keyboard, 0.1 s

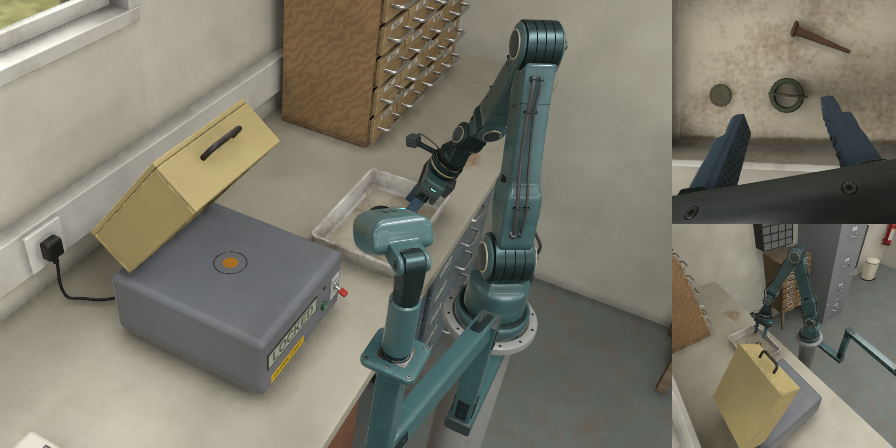R 217 914 1225, -42 90 12, 27 0 96, 60. Camera 999, 4 62 78, 100 -6 0

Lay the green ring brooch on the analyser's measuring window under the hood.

> a3 f5 w1 q2
